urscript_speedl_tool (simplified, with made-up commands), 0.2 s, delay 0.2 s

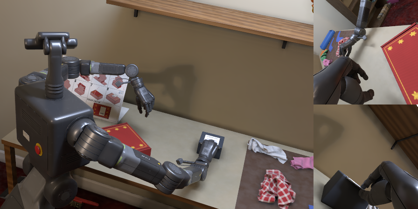R 387 1035 1506, 41 46 79, 13 -88 45, 0, tips 15 37 125, 17 52 126, 6 43 74, -10 40 66, -21 39 60. L 46 946 1617, 10 99 10, -68 0 74, 14, tips 15 -26 125, 15 -67 126, 6 -43 74, -10 -40 66, -21 -40 60. Base. Camera 1114, 6 48 87, 99 -12 0

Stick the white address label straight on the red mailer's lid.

right: speedl(in_tool([-0.004, 0.020, -0.011, 0.00, 0.00, 0.00]), a=5)
right: rq_move(255)
right: set_thumb([0.000, 0.000, 0.000])
right: set_index([0.000, 0.000, 0.000])
right: set_middle([0.000, 0.000, -0.012])
right: set_ring([0.000, 0.000, -0.012])
right: set_little([0.003, 0.000, -0.006])
left: speedl(in_tool([0.000, 0.000, 0.000, 0.00, 0.00, 0.00]), a=5)
left: rq_move(218)
left: set_thumb([0.000, 0.000, 0.000])
left: set_index([0.000, 0.000, 0.000])
left: set_middle([0.000, 0.000, 0.000])
left: set_ring([0.000, 0.000, 0.000])
left: set_little([0.000, 0.000, 0.000])
set_base([0.000, 0.000, 0.00])
